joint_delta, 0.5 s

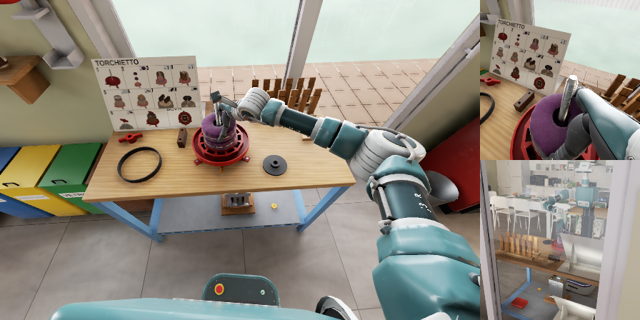R joints 72 23 -83 85 -123 46 -114, 619 115 147, -10 47 -88, 98 21 0, 96, tips 15 -20 117, 21 124 112, 4 125 113, -13 121 113, -28 114 95. Torso joints 682. Base. Camera 127 2 633, 58 4 -82, 6 -100 0

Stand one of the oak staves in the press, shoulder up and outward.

R520509508514521519496500t501485489i500506496m500505496r501510491l497510489 B500500500
